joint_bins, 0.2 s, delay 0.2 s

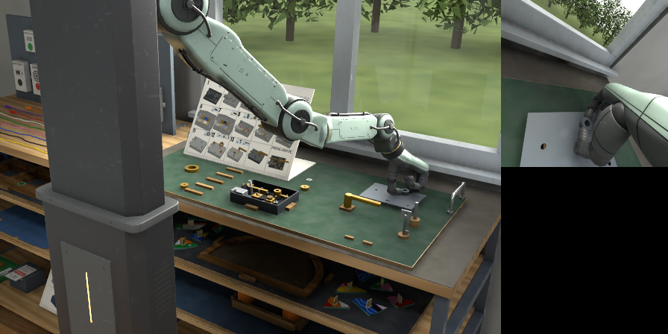R joints 19 42 40 -16 -47 26, 785 -269 20, 1 0 -100, 78 -62 1, 8, tips 22 36 128, 24 76 130, 8 52 84, -13 48 74. Torso joints 748. Base. Camera -800 -758 735, 78 51 -37, 55 -83 1

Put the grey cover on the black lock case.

128 126 137 129 121 126 0 128 129 128 128 127 128 128 128 127 128 128 128 128 128 128 128
